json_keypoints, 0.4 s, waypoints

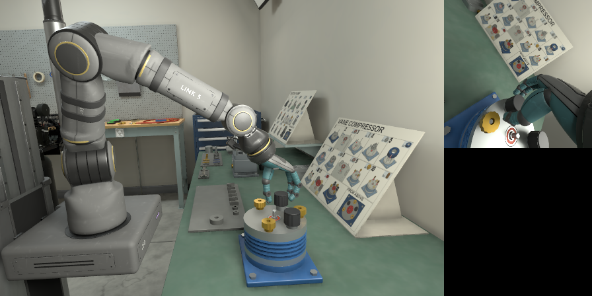R 505 -32 128, -2 -2 -100, 97 25 -2, 40, tips 13 13 104, 20 66 105, 5 66 105. Base. Camera 362 -605 368, 2 98 -20, 100 -3 -4
{"arm": {"points": [507.0, -30.0, 248.0, 475.7, -39.4, 128.7, 533.6, -24.6, 127.3], "thumb": [13.1, 13.4, 104.5], "index": [19.9, 65.7, 105.0], "middle": [5.4, 65.9, 105.0]}, "base": [0.0, 0.0, 0.000]}

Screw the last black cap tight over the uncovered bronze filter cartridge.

{"arm": {"points": [507.0, -35.0, 253.7, 500.1, -64.4, 133.8, 514.4, -6.3, 133.7], "thumb": [13.0, 13.5, 104.5], "index": [19.9, 65.8, 105.0], "middle": [5.4, 67.0, 105.8]}, "base": [0.6, 0.6, 0.000]}
